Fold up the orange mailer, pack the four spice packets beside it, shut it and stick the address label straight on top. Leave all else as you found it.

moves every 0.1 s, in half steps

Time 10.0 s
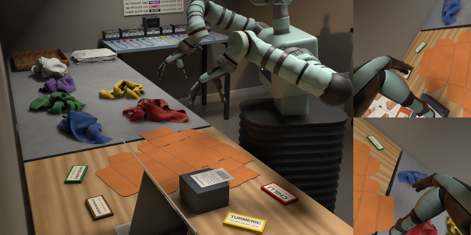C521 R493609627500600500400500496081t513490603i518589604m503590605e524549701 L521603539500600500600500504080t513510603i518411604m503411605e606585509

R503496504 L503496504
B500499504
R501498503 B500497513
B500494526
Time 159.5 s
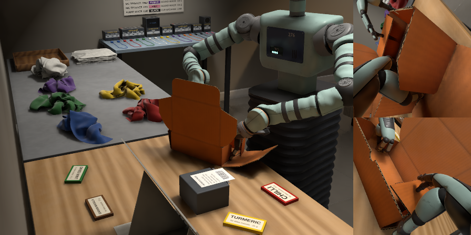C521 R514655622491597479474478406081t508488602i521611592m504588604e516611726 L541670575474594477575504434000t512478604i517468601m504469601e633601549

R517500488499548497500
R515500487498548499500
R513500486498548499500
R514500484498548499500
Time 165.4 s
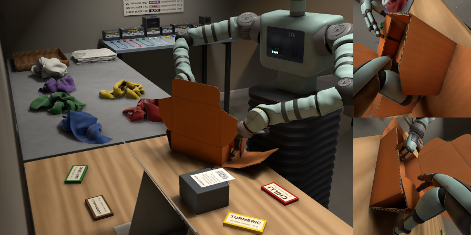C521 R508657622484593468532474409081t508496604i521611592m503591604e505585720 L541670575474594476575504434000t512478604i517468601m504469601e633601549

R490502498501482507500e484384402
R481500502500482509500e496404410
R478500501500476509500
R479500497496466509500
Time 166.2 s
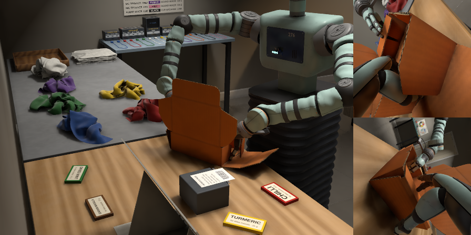C521 R501658620491588454570472434081t508496604i521611592m503591604e505568695 L541670575474594476575504434000t512478604i517468601m504469601e633601549

R498500499501496503500
R500500500
hold
Rt505503500
Rt504511501
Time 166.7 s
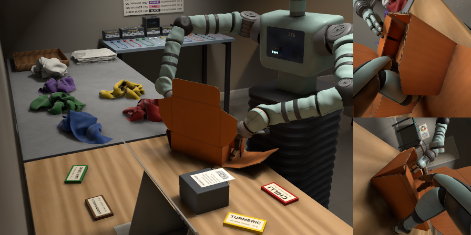C521 R501658620492588453573473437081t510498605i521611592m502591604e505568695 L541670575474594476575504434000t512478604i517468601m504469601e633601549

Rt502524502
Rt501525501
Rt501520500
hold
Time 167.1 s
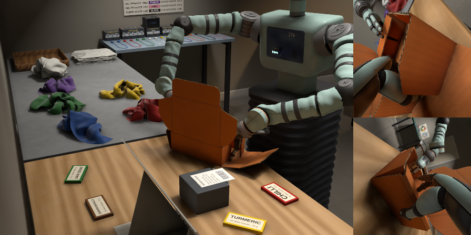C521 R501658620492588453573473437066t512522606i521611592m502591604e505568695 L541670575474594476575504434000t512478604i517468601m504469601e633601549

Rt501507499
Rt501505499
Rt501504499
Rt500502499
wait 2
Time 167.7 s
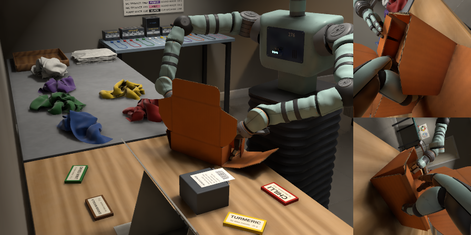C521 R501658620492588453573473437057t513531605i521611592m502591604e505568695 L541670575474594476575504434000t512478604i517468601m504469601e633601549

hold
R501500498503500504500
R504500497506498507500
R504502495507498510500e501498494
R505504494507498508500
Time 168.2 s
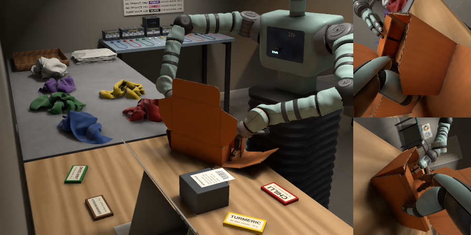C521 R501657620490589455575477437057t513531604i521611592m502590603e505567694 L541670575474594476575504434000t512478604i517468601m504469601e633601549

R505506494509500509500
R505508494510500511500
R508510493510500511500
R508512493510500511500t501503500
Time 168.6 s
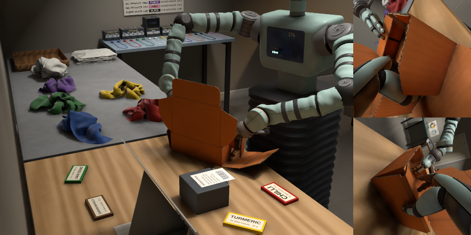C521 R502658619486590458576483437059t512530604i521611592m501592603e505565692 L541670575474594476575504434000t512478604i517468601m504469601e633601549

R505510494510500511500t501501500
R504508497510500511500
R504508497509500513500t500499500
R505508498509500513500
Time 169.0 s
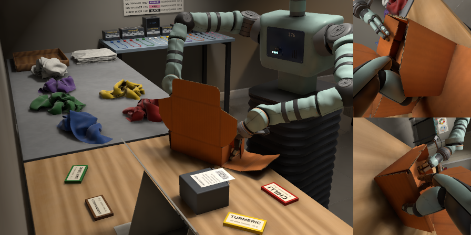C521 R503660618478591465577494436056t513531604i521611592m502590604e506564689 L541670575474594476575504434000t512478604i517468601m504469601e633601549

R504504497507500508500
R501500498
hold
hold
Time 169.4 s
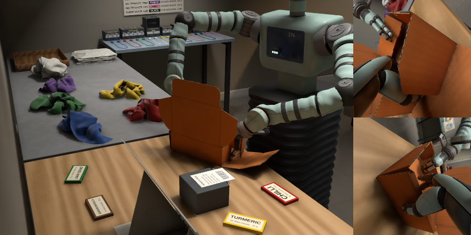C521 R503661618475591468577498436056t513531604i521611592m503588604e507563688 L541670575474594476575504434000t512478604i517468601m504469601e633601549

Rm501489501
Rm501485501
hold
hold
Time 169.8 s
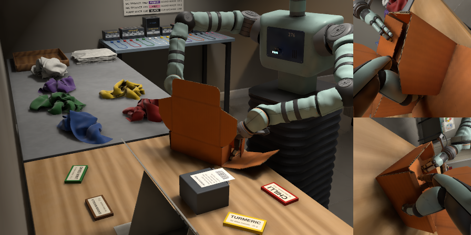C521 R503661617475591468577498436053t513531604i521611592m503581605e507563687 L541670575474594476575504434000t512478604i517468601m504469601e633601549

Rm500492500
hold
hold
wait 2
R499500502
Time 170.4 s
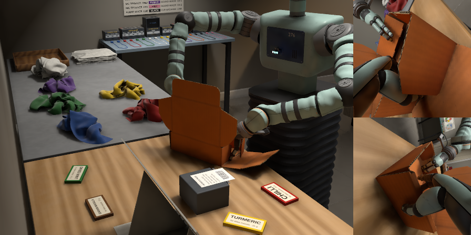C521 R503661617475591468577498436052t513530604i521611592m503580605e507563687 L541670575474594476575504434000t512478604i517468601m504469601e633601549

R500504500
R500506500
R502506501
R503504499
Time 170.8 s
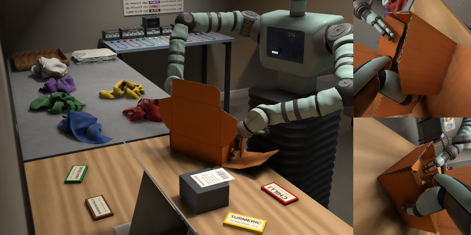C521 R504662617475591468577498436050t513530604i521611592m503577605e507564687 L541670575474594476575504434000t512478604i517468601m504469601e633601549

R503504499
hold
R500502500
hold
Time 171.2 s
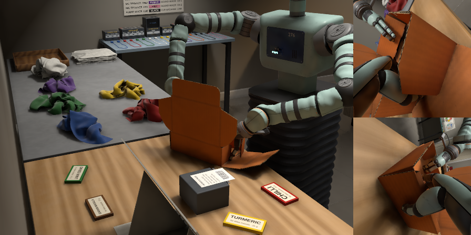C521 R504663617475591468577498436050t513530604i521611592m503575605e507565687 L541670575474594476575504434000t512478604i517468601m504469601e633601549

hold
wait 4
R499500502
R498504504
R496506503
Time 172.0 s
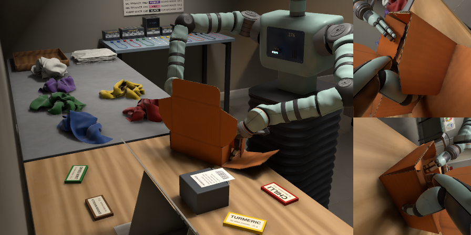C521 R504664617475591468577498436050t513530604i521611592m503575605e507565687 L541670575474594476575504434000t512478604i517468601m504469601e633601549

R496504505
R496504505
R496504505
R495502506
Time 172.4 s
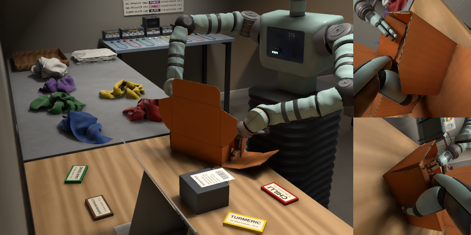C521 R503665618475591468577498436050t513530604i521611592m503575605e507566687 L541670575474594476575504434000t512478604i517468601m504469601e633601549

R493502506 Lt504474491i497515490m502511490
R496502505
hold
R499498502
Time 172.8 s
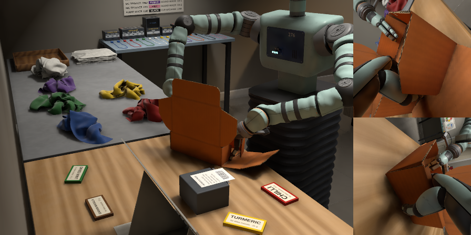C521 R502666619475591468577498436050t513530604i521611592m503575605e506567688 L541670575474594476575504434000t512478604i517468601m504469601e633601549

hold
hold
R500500500t500502500i497474514m501500500
R501500498m501500500
R501500498m500499500
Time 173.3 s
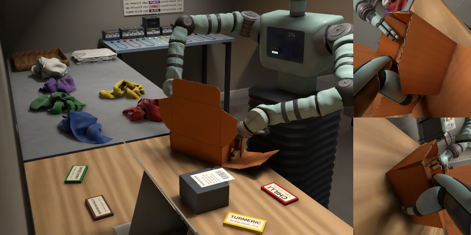C521 R502666619475591468577498436040t513532604i519592603m504576605e506567688 L541670575474594476575504434000t512478604i517468601m504469601e633601549

R501500498497500501500t500502500m499500500
Rt500502500i500502499
R498502499t500502500
R499502497498500499500t500503500
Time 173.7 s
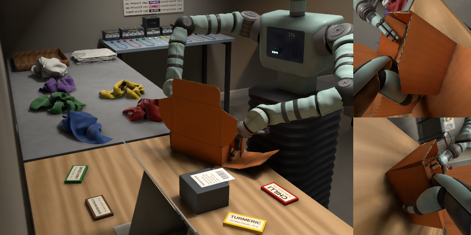C521 R502666618475591467577498436035t513534604i518586605m503577605e506568688 L541670575474594476575504434000t512478604i517468601m504469601e633601549

Rt500503500m501500500
R501500498498500499500t500502498i500499500m501498500
R501500498498500499500t501513494i499490503m500494500
R502500496498500499500t503524486i499481503m500488499
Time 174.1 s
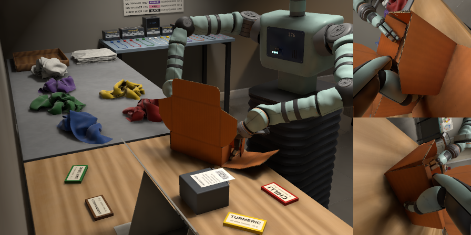C521 R502666618476591465577496436027t513539602i518581607m504577605e506568688 L541670575474594476575504434000t512478604i517468601m504469601e633601549

R502500496498500499500t504528481i499477501m500486498
R504500495496500498500t504522484
R506500496t504523484m500493499
R509500495497498496500t504524484i500493499
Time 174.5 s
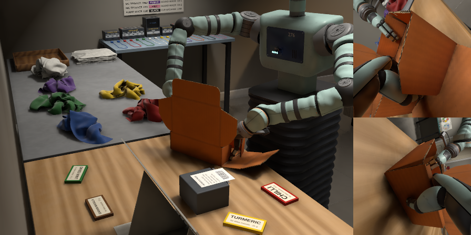C521 R502666618476591465576495435008t514545600i517565608m504566604e506569689 L541670575474594476575504434000t512478604i517468601m504469601e633601549

R509500495495498496500t504529483i500486495m500488498
R510500493t505532481i500486494m500488498
R510500493495498496500t505533480
R511502492t505532480i500490497
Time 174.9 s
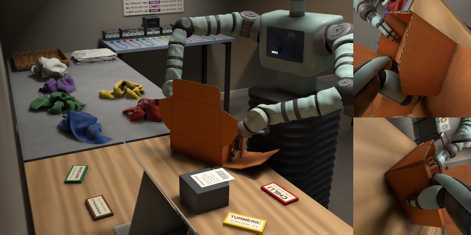C521 R502666618477590464576493435004t513545602i517562605m503562605e506570689 L541670575475594476575504434000t512479604i517469601m504469600e633601549

R511502492495498496500t506532479 Lt505472490m501510492
R511502492494498495500t506532478
R511504492
R511504492495498496500
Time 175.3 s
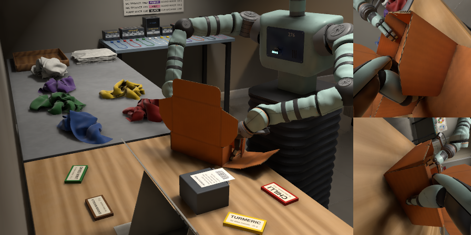C521 R502666618479590462576491435004t513545603i517561605m503562605e506571690 L541670575475594476575503434000t512479604i517469601m504470600e633601549

R511504492494496493500i500487497m500489496
hold
hold
R511502492
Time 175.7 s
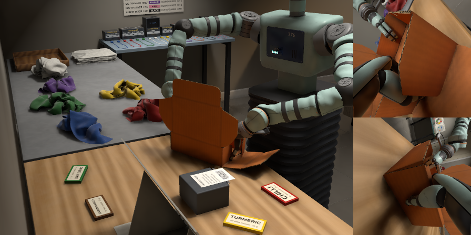C521 R503666617480590461575489435004t512544603i517560605m503561605e506571690 L541670575475594476575503434000t512479604i517469601m504470600e633601549

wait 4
R508504493t505528483i500493499m501493498
R504504495t504524487i500497499m501495498
R501504498t504520490i500501500m501497499
R500504500t503518492i500501500m500497499
R500506500t503516493
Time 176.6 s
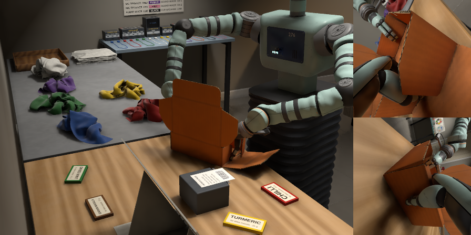C521 R502666618481590461576489436007t513544603i517564605m504563605e506571690 L541670575474594476575504434000t512479604i517469601m504469601e633601549

R500510500t503515493i500499500
R500512500495498496500t503514494i499500500m500496499
R501516498t503513494i500501500
R501518498495496496500
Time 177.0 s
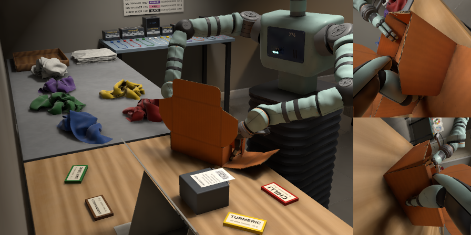C521 R503666617482590461575487435008t512543604i517565605m503563605e506572691 L541670575474594476575504434000t512479604i517469601m504469601e633601549

R500520500t502513494
R500522500495496497500
R500524500t503513495
R498500499502500501500m500497499 L498500499500500500500
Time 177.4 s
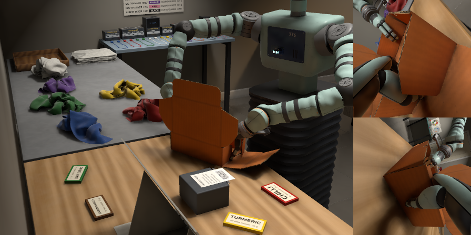C521 R503667617483590460575485436010t511542604i517566605m503563605e506574691 L541670575474594476575504434000t512479604i517469601m504469601e633601549

hold
hold
L501500503
hold
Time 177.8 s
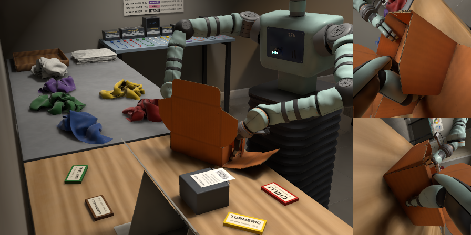C521 R502666617482591462575487435009t511543604i517566605m503563605e506572690 L541670575475594476575503434000t513479604i517469601m504469601e633601549

hold
R501502503492496494500t503516493i500496500m500496499 L501502503t504468487i497516488
R499502502487496490500t505527485i500488499m501492498 Lt505465485i497517487m502511490
R498502504487496490500t507535477i500483496m501489496 L501504503t505464484i497518486
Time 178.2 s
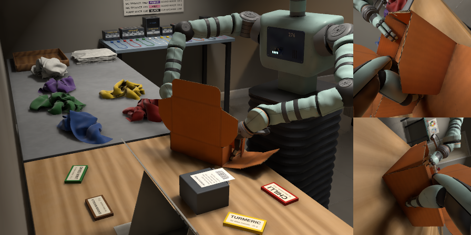C521 R502666617486590458574482436007t511541604i517561605m504561605e505574691 L541670575474594476575504434000t513478604i517468601m504469601e633601549

R497504505485496489500t507536476i500486497 L499506502
R497504505484494486500t507537475i500491498m500491497
R497504505484492486500t508537476i500494500m500493498
R497504505485492489500
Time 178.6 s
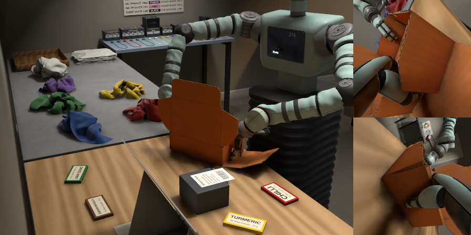C521 R502666617490588454573475436007t510539605i518559604m504559604e505577693 L541670575474594476575504434000t513477604i517468602m504469601e633602549

hold
hold
R500504504
Lt504467485m502513489
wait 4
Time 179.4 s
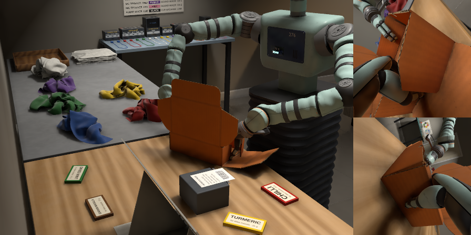C521 R502666617489588454573475436007t510540604i518559605m504559605e505577693 L541670575474594476575504434000t513477604i517467602m504468601e633602549

R500500504495490497500t509539475
R503498504500490504500
R504494502501490507500
R506492501503492508500t509538474i500493498
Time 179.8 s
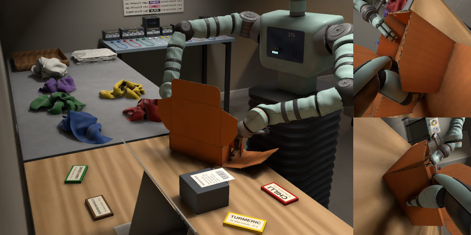C521 R501666617483590460575485436004t512543604i518558605m504559605e505574692 L541670575475594476575503434000t513477604i517468601m504469601e633602549

R507492499505492509500
R508492497507494510500t507536476m500491497
R509492495507496510500
R509494495507496510500
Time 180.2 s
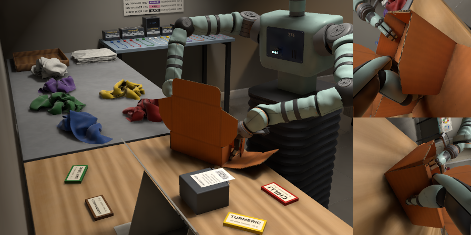C521 R502665618476591465577496437003t513545603i518561605m504561605e506569689 L541670575475594475575503434000t512478604i517468601m504469601e633601549

R506496496504498506500t506533477i499489498m500490496
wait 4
Rt504532478
hold
hold
R504498495t503527484i500493499m500492498
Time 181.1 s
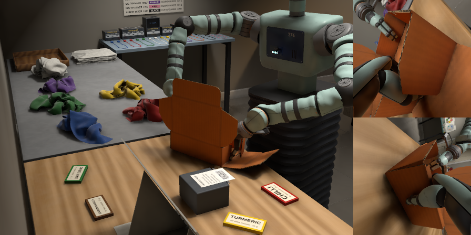C521 R502665618475591466578498437003t513545603i518561605m504561604e506568688 L541670575475594476575503434000t512478604i517468601m504469601e633601549

R504502495t502522487i500496499m500493498
R504506495t501519490i500499500m500495499
R504506497t500517491i500501500m500496499
R504508497t500516492i500502500
